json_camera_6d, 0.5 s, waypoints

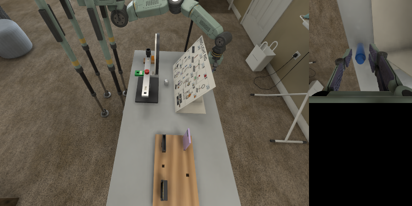R 378 -218 968, -2 54 84, -98 -18 10, 42. Base. Camera 1475, 2 -54 -84
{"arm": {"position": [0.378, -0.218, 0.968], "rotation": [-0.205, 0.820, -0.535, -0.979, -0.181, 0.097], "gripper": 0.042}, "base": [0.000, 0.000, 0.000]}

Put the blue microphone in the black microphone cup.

{"arm": {"position": [0.378, -0.218, 0.968], "rotation": [-0.205, 0.820, -0.535, -0.979, -0.181, 0.097], "gripper": 0.000}, "base": [0.000, 0.000, 0.000]}
